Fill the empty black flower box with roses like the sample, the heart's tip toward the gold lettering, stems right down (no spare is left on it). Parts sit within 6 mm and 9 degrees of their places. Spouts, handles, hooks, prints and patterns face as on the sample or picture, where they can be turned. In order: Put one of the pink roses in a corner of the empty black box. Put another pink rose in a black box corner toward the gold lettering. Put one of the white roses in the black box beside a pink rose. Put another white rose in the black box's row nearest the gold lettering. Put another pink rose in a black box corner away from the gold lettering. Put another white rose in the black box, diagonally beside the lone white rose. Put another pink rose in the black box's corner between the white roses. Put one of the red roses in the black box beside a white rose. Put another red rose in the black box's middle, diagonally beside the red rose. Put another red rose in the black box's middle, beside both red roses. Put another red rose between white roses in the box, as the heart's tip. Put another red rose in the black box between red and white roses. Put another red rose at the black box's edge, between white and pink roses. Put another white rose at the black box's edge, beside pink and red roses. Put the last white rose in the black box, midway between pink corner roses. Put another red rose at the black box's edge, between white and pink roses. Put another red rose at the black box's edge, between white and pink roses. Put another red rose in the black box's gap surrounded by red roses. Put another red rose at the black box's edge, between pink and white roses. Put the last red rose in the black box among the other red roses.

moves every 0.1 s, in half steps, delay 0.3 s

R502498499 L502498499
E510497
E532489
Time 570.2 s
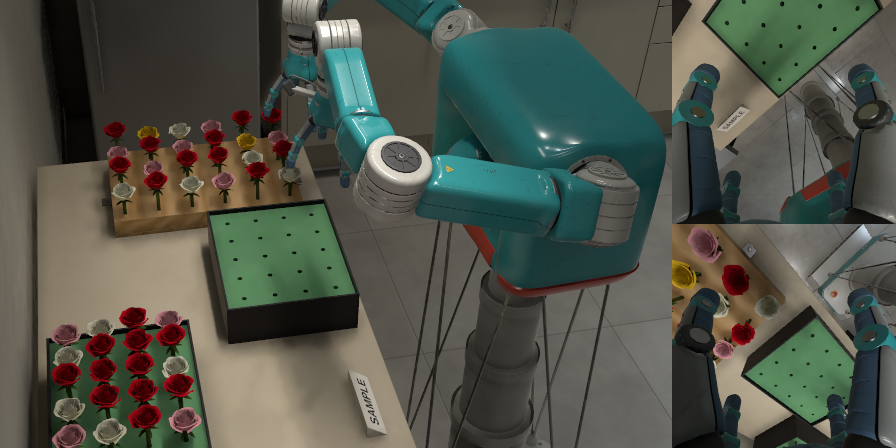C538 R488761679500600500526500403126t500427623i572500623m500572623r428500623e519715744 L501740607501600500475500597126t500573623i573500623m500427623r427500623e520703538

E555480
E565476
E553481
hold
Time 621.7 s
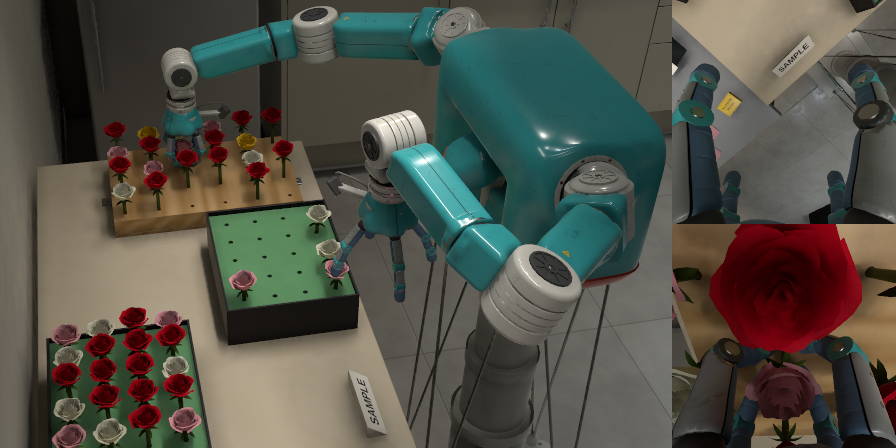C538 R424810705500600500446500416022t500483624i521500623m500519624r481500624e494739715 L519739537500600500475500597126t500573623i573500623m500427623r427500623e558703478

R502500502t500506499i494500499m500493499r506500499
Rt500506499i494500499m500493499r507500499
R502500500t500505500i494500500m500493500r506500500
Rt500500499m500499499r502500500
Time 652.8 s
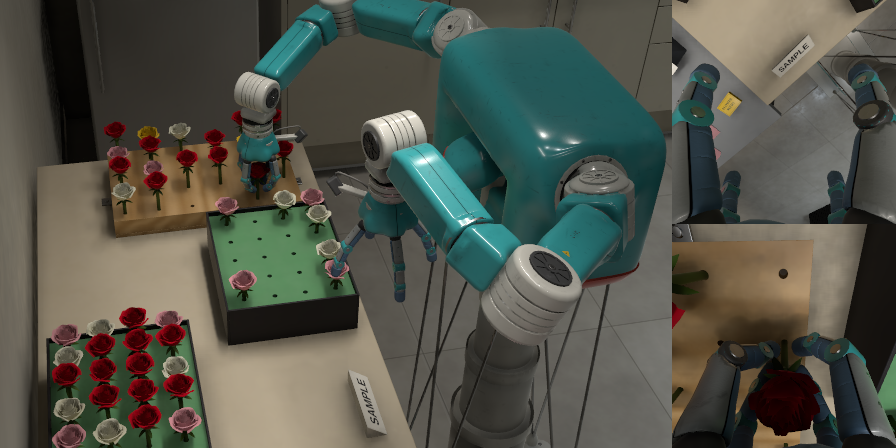C538 R465807680500600500446500416018t500487623i518500623m500518623r485500623e508734735 L519739537500600500475500597126t500573623i573500623m500427623r427500623e558703478

R502496500t500505500i496500500m500495500r506500500
R502484500t500505500i496500500m500495500r506500500
R502464498t500500499i495500500m500500499r501500499
R503440494t500500499i495500500m500500499
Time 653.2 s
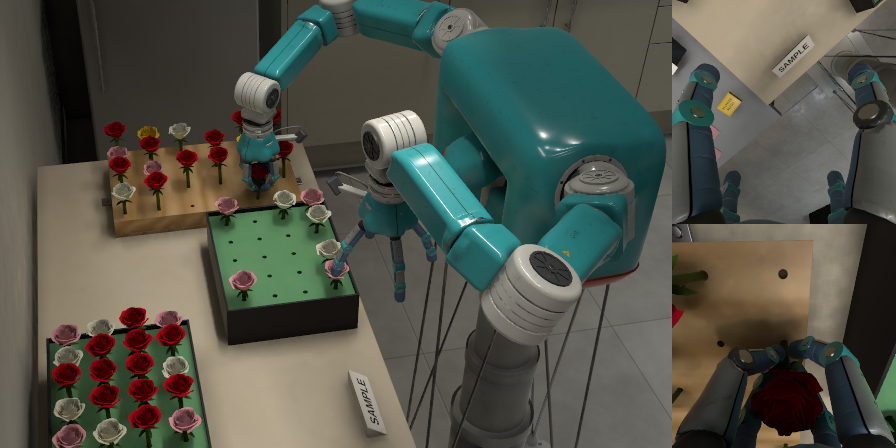C538 R465807680500600500446500416007t500493623i514500623m500513623r490500624e508734735 L519739537500600500475500597126t500573623i573500623m500427623r427500623e558703478

R505420489i495500500
R508408481t500502499i499500499m500498499r504500498
R513406469t500506497i493500495m500491496r511500495
R516412454t500511494i486500491m500484492r517500491
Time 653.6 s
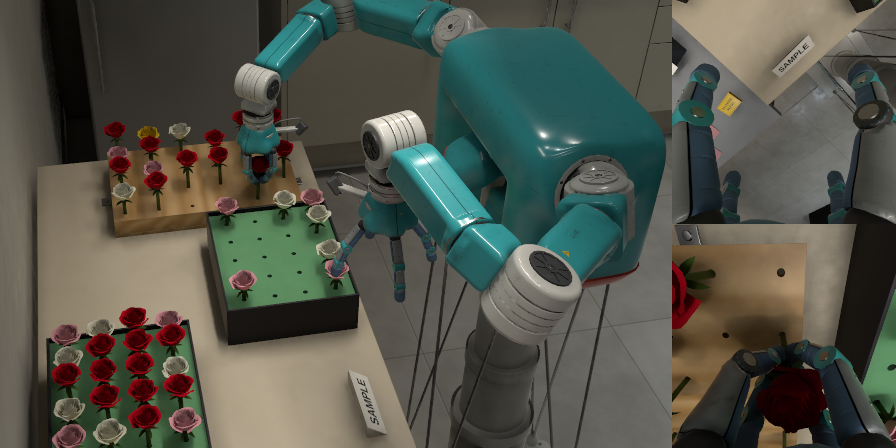C538 R466800679500600500446500416006t500493624i510500623m500512624r491500624e508730735 L519739537500600500475500597126t500573623i573500623m500427623r427500623e558703478

R520424440t500513492i482500488m500481488r520500487
R525440425t500508495i488500493m500486492r514500492e462486457
R528454417i489500494
R532470411m500487493
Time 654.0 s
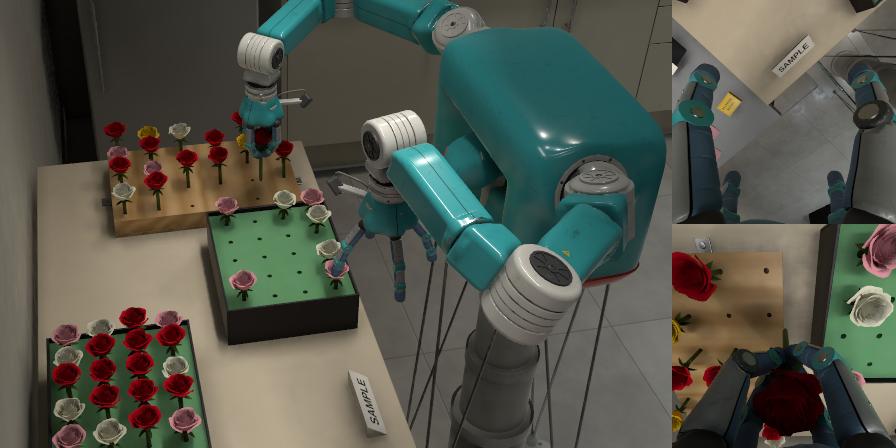C538 R468781672500600500445500416003t500495623i508500622m500511623r493500623e506723734 L519739537500600500475500597126t500573623i573500623m500427623r427500623e558703478

R531484407i490500494
R531494405
R531500405
R531506405
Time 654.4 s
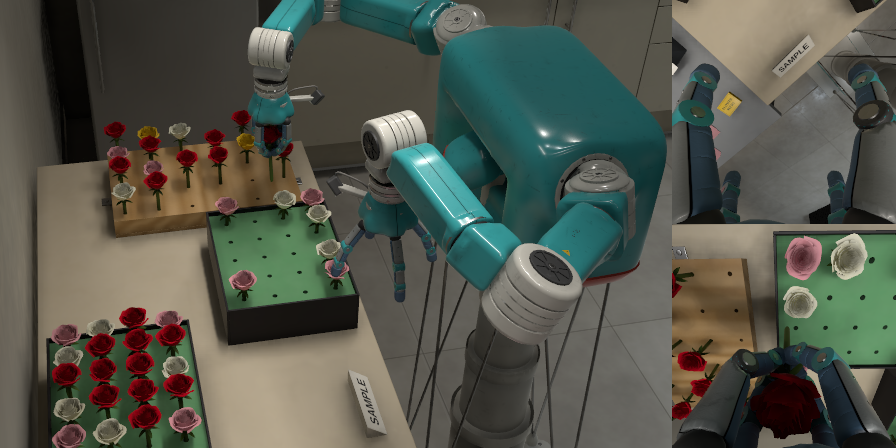C538 R474771654500600500445500416002t500495623i507500622m500511623r493500624e496722722 L519740537500600500475500597126t500573623i573500623m500427623r427500623e558702478

R531510407498500500500
R532516409i490500495
R530524413
R524534431e491520430
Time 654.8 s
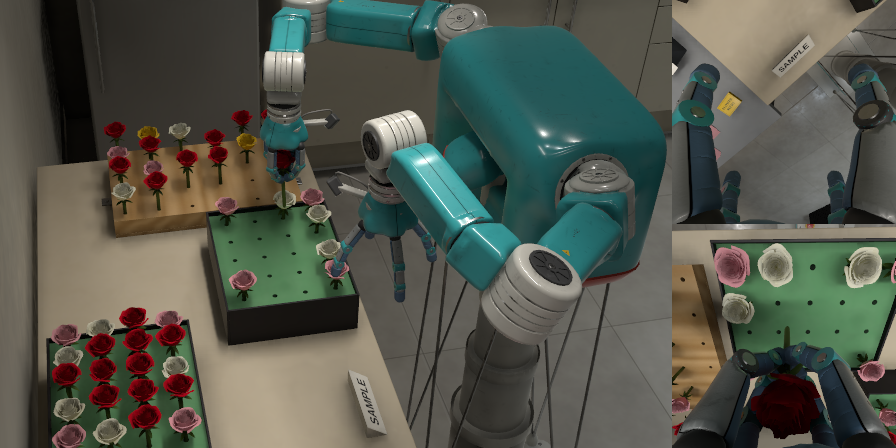C538 R480771633500600501445500416002t500495623i507500622m500511623r493500624e487725704 L519739537500600500475500597126t500573623i573500623m500427623r427500623e558702478

R518540452e496518456
R510536477
R503524494
R502512500
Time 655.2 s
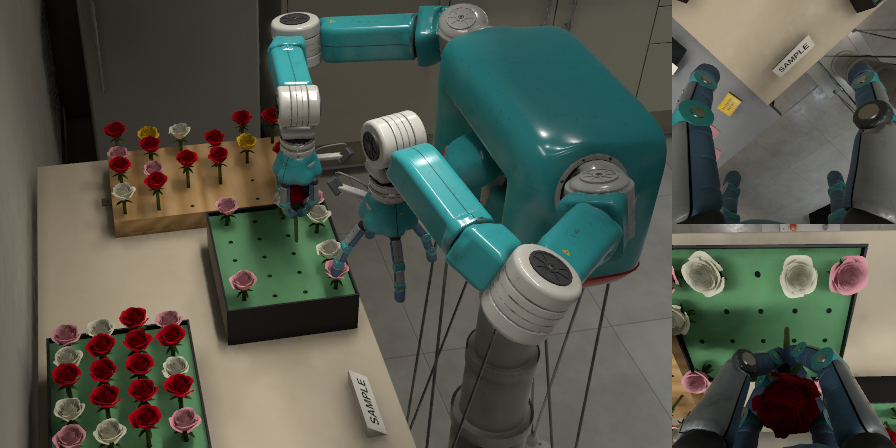C538 R486777614500600500446500416002t500495623i507500622m500511623r493500624e484730686 L519740537500600500475500597126t500573623i573500623m500427623r427500623e558703478

hold
hold
Rm501486492
R502500502
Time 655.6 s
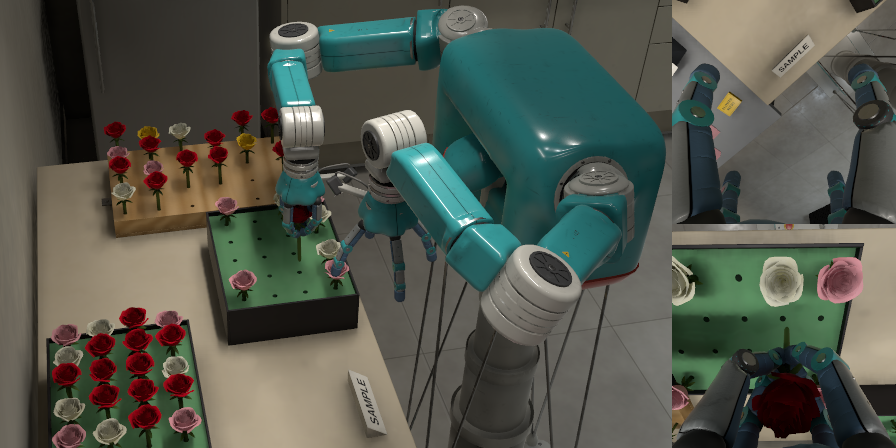C538 R487783611500600500446500416002t500495623i507500622m500511623r493500624e484732683 L519739537500600500475500597126t500573623i573500623m500427623r427500623e558703478

R502508504
R503518506
R503524508m501486492
R503524506m501486492
R500520502m501486492
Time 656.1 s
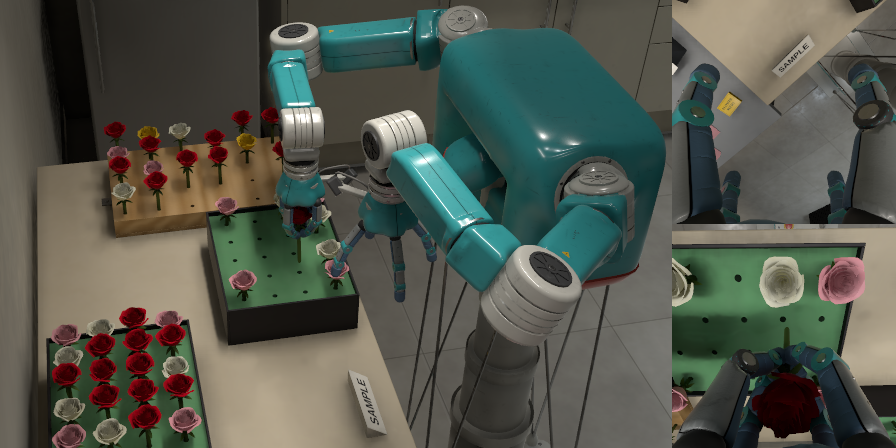C538 R487784611500600500446499416002t500495623i507500622m500511623r493500624e484733684 L519739537500600500475500597126t500573623i573500623m500427623r427500623e558703478

R502518502m501486492
R502518502m501486492
R504518500i491500495m501486492
R504524500t500509495i490500494m501485492r515500491
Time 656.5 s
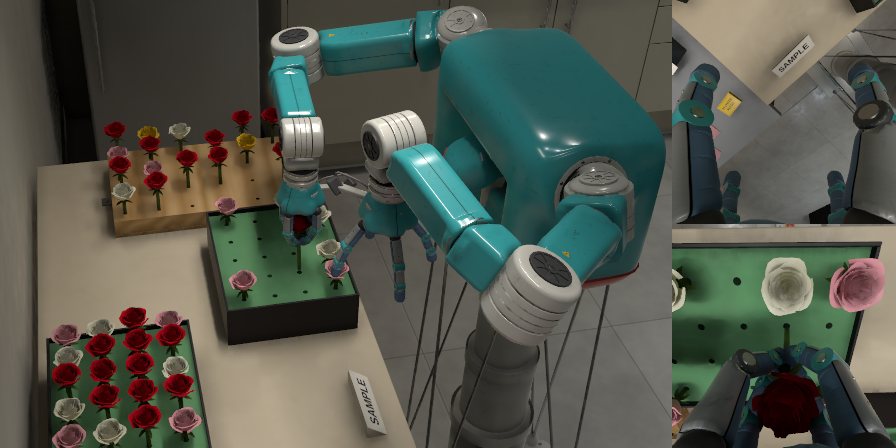C538 R487790612500600500446499416002t500495623i507500622m500511623r493500624e485736685 L519739537500600500475500597126t500573623i573500623m500427623r427500623e558703478

R504530500t500510494i488500493m501484490r517500489
R504534500t500511493i487500492m501482489r519500488
R506534499t500512493i486499492m501481489
R504530500m501482489
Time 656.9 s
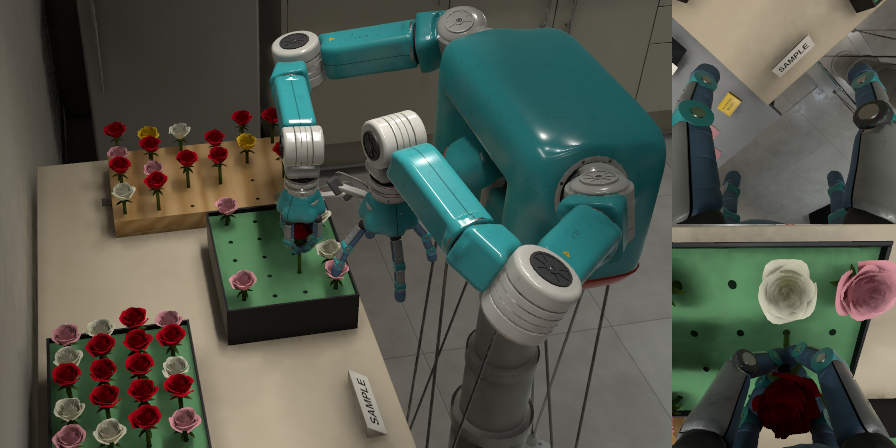C538 R488794612500600499446499416002t500495623i507500622m500510623r493500624e485739685 L519739537500600500475500597126t500573623i573500623m500427623r427500623e558703478

R504524502m501482489r520500487
R502514502m501482489
Rm501482489
R502504502i487499492m501482489
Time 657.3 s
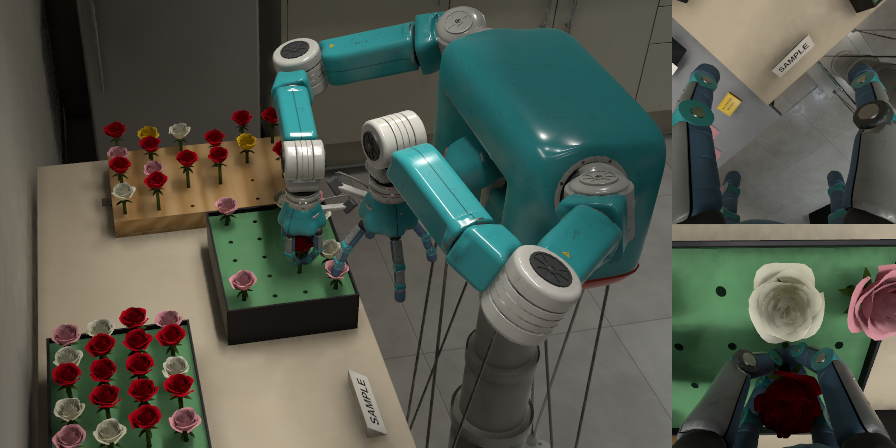C538 R488801612499600499446499416001t500495623i507500622m500510622r493500623e486743684 L519739537500600500475500597126t500573623i573500623m500427623r427500623e558703478

Ri487499492m501482489
Rt500509495i490499494m501486492r515500491
R502502502t500503498i496500498m500495497r505500497
R502498502t500499500i501500500m500501500r499500500
R502496502t500498500i502500500m500502500r498500500
R500492502t500497500i503500500m500503500r497500500
R500488500t500496500i504500500m500504500r497500500
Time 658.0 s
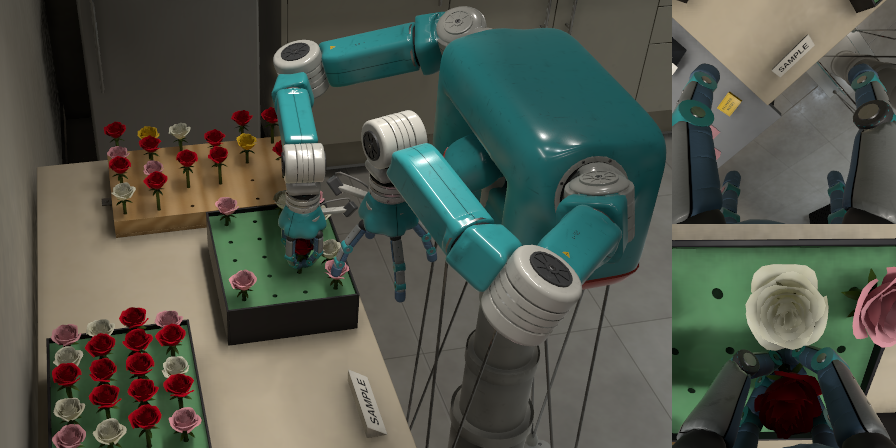C538 R488802612499600499446499416003t500495623i507500622m500511623r492500624e486743685 L519739537500600500475500597126t500573623i573500623m500427623r427500623e558703478

R502486500t500487500i513500500m500512500r489500499
R502486500t500479500i520500500m500519500r481500499
R502486500t500477500i521500500m500521500r479500499
R502486500i515500501m500513500r484500500
